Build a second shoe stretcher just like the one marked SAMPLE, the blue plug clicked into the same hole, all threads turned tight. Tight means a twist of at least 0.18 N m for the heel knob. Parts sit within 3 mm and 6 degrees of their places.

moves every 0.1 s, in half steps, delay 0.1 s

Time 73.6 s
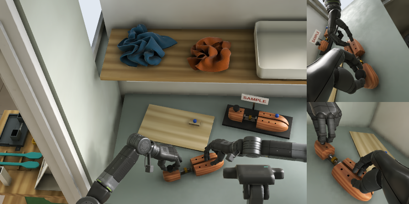C551 R523884480461591487438484577013t515533625i524561625m506561625r490540566l479539560e635845449 L481879471500600500404500472022t514472624i524436625m506435625r490458556l478459551e411845408

L500498497501396502500t501501500i500498500m500499500
L500498497503392500500t501501500i500498500m500498500
L502498499501394502500t501502500i500498500
L502498499500394500500m500499500
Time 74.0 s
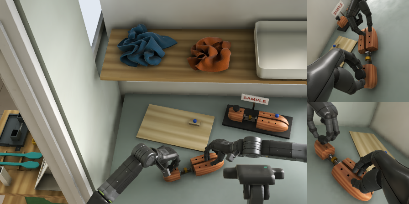C551 R523884480461591487438484577012t515533624i524561625m506561625r490540566l479539560e635846449 L481879471500600500438500422026t515473624i524433625m506432625r490458556l478459551e409848402

Rt497494500 L502498499500392500500
Re498508501 L502498499500390500500e522450571
L503498500501390502500
Rt496494501 L503496500501386502500
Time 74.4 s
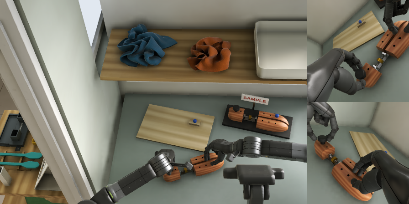C551 R523884480461591487438484577013t515533624i524561625m506561625r490540566l479539560e634846449 L481879471501600499506499400028t515475624i524432625m506431625r490458556l478459551e413840414

L503498498498380501500t500498500i499501500m500502500r500502510l501502509e574422617
Rt496495502 L503498498498376501500t500496500i499503500m500504500e585408606
L502498499500392503500e580416578
L499496498500468503500t500496499i500501500m500501499r500500502l500500501
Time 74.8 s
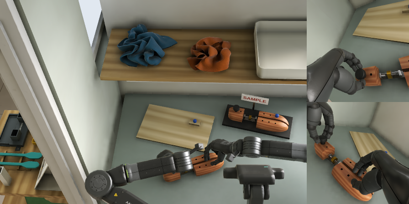C551 R523884480461591487438484577013t515533624i524561625m506561625r490540566l479539560e634846449 L482879471501600501581500441024t514473624i523434625m506433625r490460565l479461559e427824433

Rt496495501 L499498498498554501500t502488497i500503499m500505498r500500498l500500498
L498498497498608501500t503480494i499507498m499509496r500500497
L499498496500622500500i499509497r500500497l501500497
L500498497500620500500t500480493i499511497m500510496r500500497
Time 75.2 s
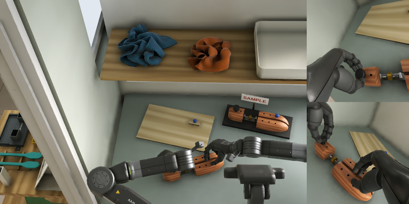C551 R523884480461591487438484577012t515533624i524561625m506561625r490540566l479539560e634846449 L481879471500600500550500413021t517470624i524434625m506434624r490460563l479461557e417833421

L502498499500616500500m500510497r500500497l501499498
L502498499502612499500r500500497l500500498
L502498499502608499500r500500497l500500498
L502498499500608497500
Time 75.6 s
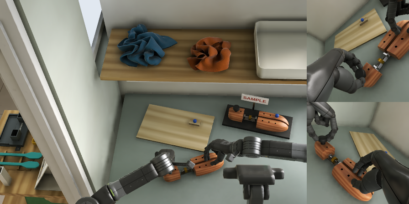C551 R523884480461591487438484577012t515533624i524561625m506561625r490540566l479539560e634846449 L481879471499600499466499406020t516470624i524434625m506434625r490460560l479460554e410846404

Rt497495501 L503498500502608499500t500482494r500499497l500499498
L503498500502606499500t500488497i499506499m500506498r500499499l500500499
L502498499502610499500t500497500i500501500m500501500r500500501l500500501
Re498504501 L502498499499598498500t501500500i500499500m500499500e510470540
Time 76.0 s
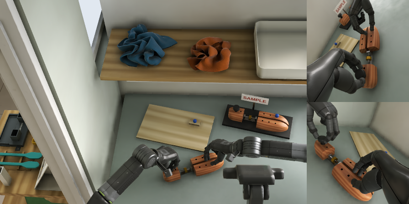C551 R523884480461591487438484577012t515533624i524561625m506561625r490540566l479539560e634846449 L481879471500600500417500444021t516471624i524435625m505435625r490459558l479460553e410847405

L502498499500530500500t500500499i500498500m500498500
Rt497495501 L502498499501450502500t500501499i500497500m500497500
L502500496501402502500
L500496497502392499500i500499500
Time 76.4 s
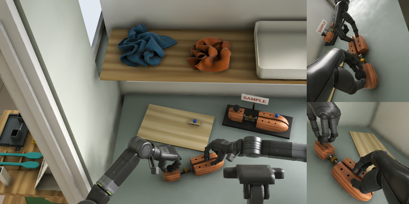C551 R523884480461591487438484577012t515533624i524561625m506561625r490540566l479539560e634845449 L481879471499600500414499449026t516473624i524433625m505432625r490460559l478460554e409847403

L502496499502392499500t500501500r500500501l500500501
L503498500500394500500t499502501r500500502l500500502
L503498500500392500500i500499500m501499500r500500504
L503498500501392502500l500500502e521442566
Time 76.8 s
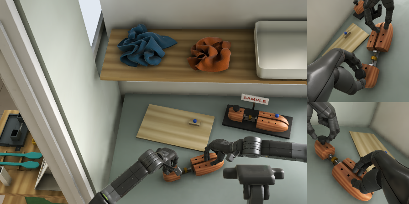C551 R523884480461591487438484577012t515533624i524561625m506561625r490540566l479539560e634845449 L481879471500600500478500402029t516475624i524432625m506431625r490460562l478460556e410845406

L502498499501388502500t500501500r500500503
L502496499500384503500l500500502e558404606
L502498499498378501500t500497500i499501500m500502500r500500503l501501503
L502498499498376501500t500495500i499504500m500505500e588412606
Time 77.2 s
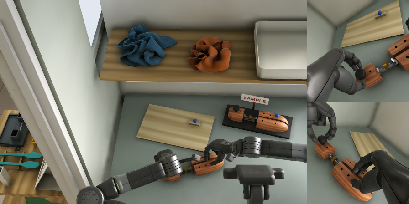C551 R523884480461591487438484577012t515533624i524561625m506561625r490540566l479539560e634845449 L481879471501600500544500410030t515476624i524431625m506430625r490460564l478460558e420829424

L502500499500394503500e581426580
L500496497500468503500t499500500i500499500m500499500
L500496497498554501500t501492498i500501500m500503499r500500498l500500499e464516457
L499498496497608500500t502483495i499506498m500508497r500500497l500500497
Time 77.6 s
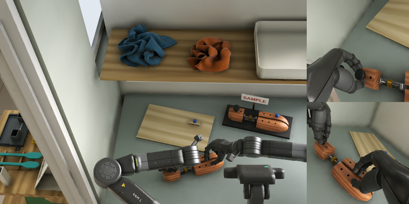C551 R523884480461591487438484577012t516533624i524561625m506561625r490540566l479539560e634845449 L482879471500600500573500432024t515472624i524433625m506432625r490460566l479461559e425823430

L498498497500620500500t502478493i499510497m500511496l501500497
L499498498501620502500t500481493r500500497l501499497
L502498499500616500500t500480493i499511497m499511496r500500497l501499497
Rt497494501 L502498499500610500500
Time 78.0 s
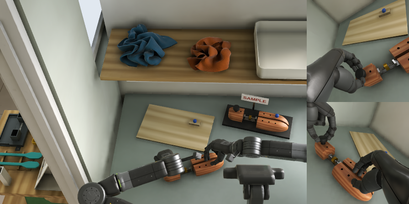C551 R523884480461591487438484577012t515533624i524561625m506561625r490540566l479539560e634845449 L481879471500600500512500401021t516469624i524433625m507434625r491460562l479461556e412840411

L502498499500608497500r500500497l500500498
L502498499502608499500l500500498
L503498500502608499500t500482494i498509498m500510496r499500497l500500498
L503498500502606499500t500488497i499505499m500506498r500500499
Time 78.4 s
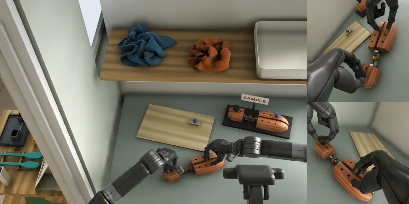C551 R523884480461591487438484577013t515533624i524561625m506561625r490540566l479539560e634845449 L481879471499600500435499424020t515470624i524434625m505434625r490460559l479460553e409848402

L502498499500610497500t500497500i500501500m500501500r500500501l500500501
L502498499502596499500t501500500i501499500m500499500
Rt498495501 L503498498500528500500t500500499i500498500m500498500
L503500498500450500500t500501499i500497500m500498500
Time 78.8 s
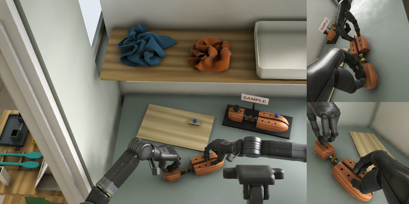C551 R523884480461591487438484577013t515533624i524561625m506561625r490540566l479539560e634845449 L481879471500600500404500471024t516472625i524434625m505433625r490460560l479460554e410845407

L502500496500404500500i500498500m500498500
L500498497501394502500i500501500
L502496499501392502500i500501500
L503498500500394500500
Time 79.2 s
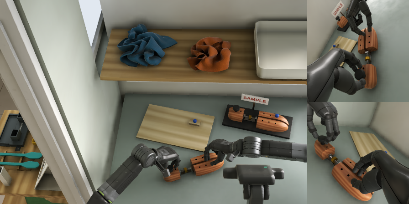C551 R523884480461591487438484577012t515533624i524561625m506561625r490540566l479539560e635845449 L481879471500600500438500421026t516473624i524432625m505431625r490460560l479460554e409848402

Rt497494502e498504501 L503498500500394500500e512458543
L502498499500390500500
L500496500501386502500t500502500r500500501l500500501
L502498499500384503500
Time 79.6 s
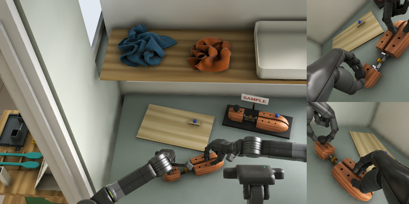C551 R523884480461591487438484577012t515533625i524561625m506561625r490540566l479539560e634845449 L481879471501600500506500400026t516473624i524432625m505431625r490460560l479460554e413838413

L502498499500380503500t499500501i500499500m501502500r500500506l500501506
Rt497494501 L502498499498378501500t499497501m501504500e587416605
L502498499498392501500e582422578
Rt496494500 L502496499500468503500t500498499i500502500m500501499l500500501
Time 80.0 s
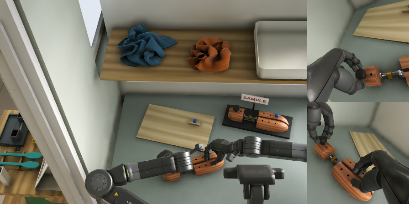C551 R523884480461591487438484577012t516533625i524561625m506561625r490540566l479539560e634845449 L482879471501600500581500441025t514473625i524431625m506433625r491460566l479461560e427822433

L500498497498554501500t502490497i499506499m500504498r500499498l500499498
L499498496500608500500t503483494i499510498m500509496r500500497l501500497
Rt495493501 L498498497500620500500t501487496i499507498m500507497l501499497
L500498497500620500500t500486496i499507498m500508497r500500497l501499497
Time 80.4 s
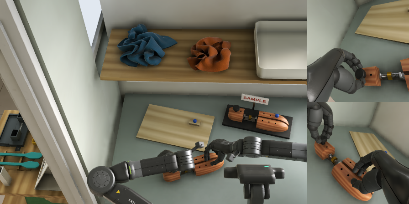C551 R523884480461591487438484577013t515533624i524561625m506561625r490540566l479539560e634845449 L481879471500600500550500413021t517470623i524434625m506434625r491460564l479461557e417831421

L502498499500616500500t499483495i498509498m500509497
L502498499502612499500t499482494i498510497r499500497l500500498
L502498499502608499500r499500497l500500498
L502498499500608497500i499509497l500500498
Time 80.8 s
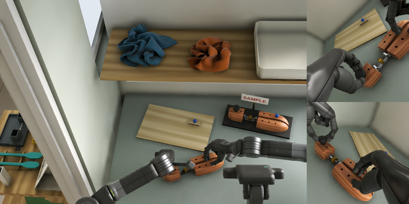C551 R523884480461591487438484577013t515533624i524561625m506561625r490540566l479539560e634845449 L481879471499600500475500403021t515470624i523434625m506434625r490460560l479460554e410846404

Rt497494502 L502498499499608498500r500499497l500499498
L503498500499608498500
L503498500502608499500e508476531
L503496500502604499500i499508498r500499499l500499499
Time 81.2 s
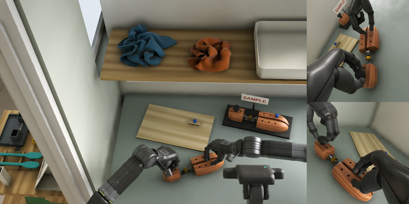C551 R523884480461591487438484577012t515533625i524561625m506561625r490540566l479539560e634845449 L481879471500600499417499444021t515471624i524435624m506435625r490459557l478459552e410846405

L502496499502572499500
hold
Rt497494501 L503496498r500499499
L503496498500500500500
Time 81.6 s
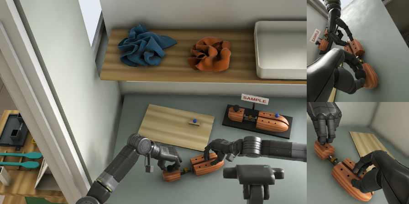C551 R523884480461591487438484577013t515533625i524561625m506561625r490540566l479539560e634845448 L481879471500600500402500481021t515471624i524435625m506435625r490458557l478458551e411843409

hold
L503498498500478500500t501491498i499503499m500504499
Rt497494500 L503498498498438501500t500499500i500499500m500500501
L503498498501404502500t500501500m500499500
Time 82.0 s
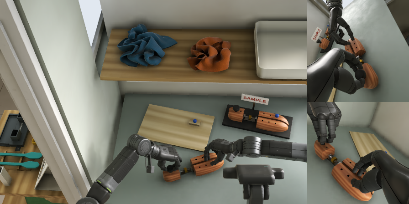C551 R523884480461591487438484577013t515533624i524561625m506561625r490540566l479539560e634845448 L481879471500600500406500466022t514472624i524435625m507434625r490458556l478458551e410845407

L502498499501392502500t501501500i500498500m500498500
L502498499501392502500t501501500i500498500m500498499
L502498499500392500500
L502498499501392502500
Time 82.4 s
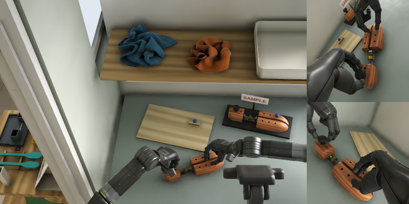C551 R523884480461591487438484577013t515533624i524561625m506561625r490540566l479539560e634845448 L481879471500600499461499408026t514474624i524432625m507432624r490458556l478458551e409847403

Rt497494502 L502498499501392502500t500501500r500501501e519460556
L502498499501390502500r500501502l500501501
L502496499501386502500e546422600
L502498499501382502500r500500502l500500501
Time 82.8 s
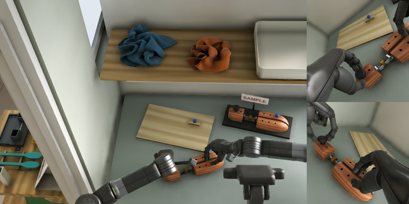C551 R523884480461591487438484577012t515533624i524561625m506561625r490540566l479539560e634845448 L481879471501600500535499406027t514474624i524432625m507431624r490459558l478459552e414837416

L501496502500378503500t501497501i500498501m500503501r500501508l501502508e581414614
L500498500500378503500r500501508
Lt501500500i499500500m500499500
L500498497500514503500t501491498i499505499m499503499r500500501l501500500e497500492
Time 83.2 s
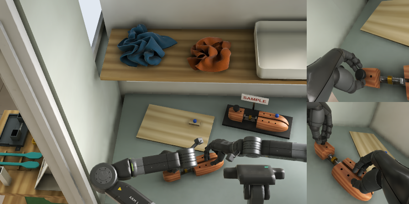C551 R523884480461591487438484577012t516533624i524561625m506561625r490540566l479539560e634845448 L482879471501600501583500445027t515473625i524430626m507433625r490460566l479461560e427825435

L500498497498588501500t502483495i499509498m499507497r500500497l500500497
L499498496498620501500t501485495l501500497
L499496498500622500500t500485495i499508498m500507497r500500497l501500497
Rt496493501 L500496500500616500500t500483495i499509498m500508497r500500497
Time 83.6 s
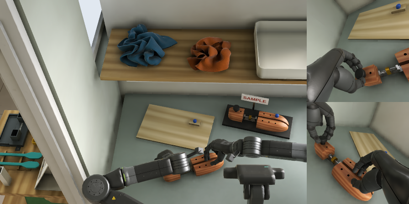C551 R523884480461591487438484577012t515533624i524561625m506561625r490540566l479539560e634845448 L481879471500600499521499402021t517470624i523434625m506434625r490460562l480461556e415835419

L500496500502612499500t500481493i499510497m500509496l500500498
L502496499502610499500t500480493i499511497m500510496r500500497l500500498
L502496499502608499500t499480493m500510497l500500498
Rt497494501 L502496499502606499500r500499497l500499498
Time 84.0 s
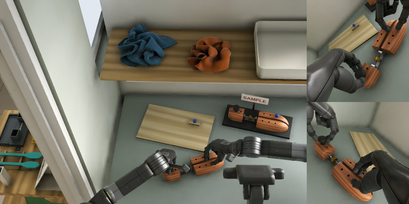C551 R523884480461591487438484577013t515533624i524561625m506561625r490540566l479539560e634845448 L481879471499600499458499409021t516470624i524434625m506434624r491460559l479461554e409847403

L502496499502608499500t500482494i499509498m500509497r500500498
L502498499500610497500t500492498i499504499m500504499r499500500
L503498500502610499500t501500500i500499500m500500499r500500502l500501501e509474543
L503496500502566499500t501501500i500498500m500499500
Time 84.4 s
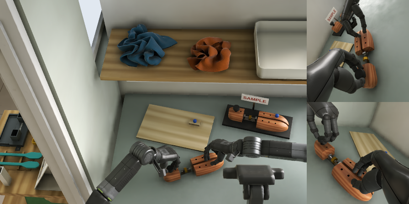C551 R523884480461591487438484577013t515533624i524561625m506561625r490540566l479539560e634845448 L481879471500600500408500461022t516472624i524434625m506434625r490460559l479460553e410846406

L502498499500486500500t500501500i500498500m500498500
L502500496498420501500t499500499i500497500m500497500
L502498496500396500500i500499500
L502496499503392500500
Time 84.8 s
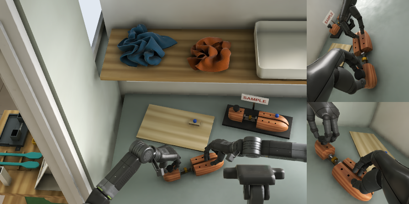C551 R523884480461591487438484577012t515533624i524561625m506561625r490540566l479539560e634844448 L481879471500600500431500427027t516473624i524432625m506431625r491459560l479461554e409847402

L502496499501394502500
L502498499500394500500t500502500m500501500r500500502l500500502
Re500506503 L503498500500392500500e518458559
L503498500500390500500
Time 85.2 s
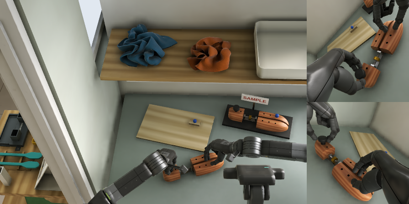C551 R523884480461591487438484577012t515533624i524561625m506561625r490540566l479539560e634844448 L482880471501600500486500401028t516474624i524432625m506431625r491460561l479461555e410844407

L500496500500384503500r500500501l501500502
L502496499500380503500i500499500e564414614
L502498499500378503500t499497501i500504501m501503501r499500504l500500504e581416614
L502498499500376503500e586420600
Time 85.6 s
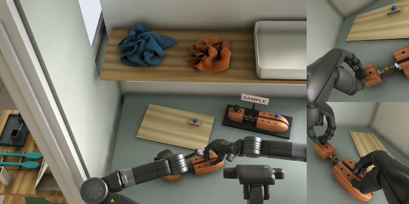C551 R523884480461591487438484577012t515533624i524561625m506561625r490540566l479539560e634844448 L482879471501600500562500421027t516474624i524432625m506432625r490460563l479461558e421828427

Rt497494502 L500498497500428503500m500503501
L500498497498514501500t501497499i499502499m500502499
L499498496498588501500t502489497i499506498m500506497r500500498l500500498
L499498496500618500500t502487496i499507497m500506497r500500497l501500497
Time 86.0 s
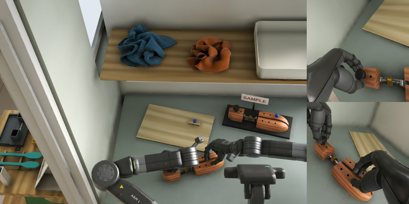C551 R523884480461591487438484577012t515533625i524561625m506561625r490540566l479539560e634844448 L481879471500600500558500418022t516472624i524434626m506434625r490459564l478461559e423827429

Rt496494501 L500498497500620500500t500488497
L502498499500616500500t499487496i499508497m500506497r500500497l501499497
Rt497494501 L502498499500614500500t499484495i498510497m500508497r500500497
L502496499502610499500t500483494l501500498
